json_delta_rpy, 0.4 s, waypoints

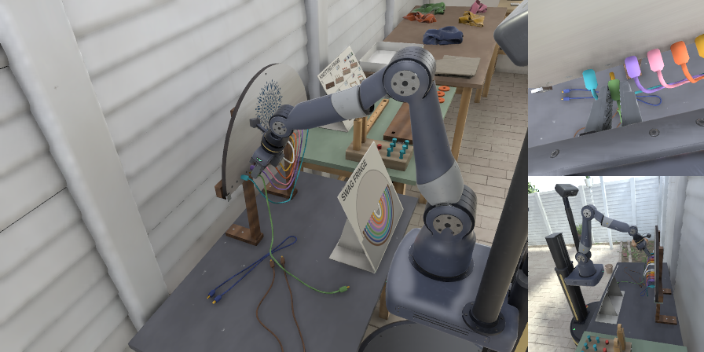R 603 23 341, 50 0 -87, -2 -100 -1, 13. Base. Camera 28 868 1040, 45 -69 -57, -87 -48 -10

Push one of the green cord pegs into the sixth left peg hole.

{"arm": {"position": {"x": 2.6, "y": 0.2, "z": 0.5}, "rotation": {"roll": 0.1, "pitch": -0.1, "yaw": 0.0}, "grip": 0.00}, "base": {"forward": 0.1, "left": 0.0, "turn_left": 0.0}}
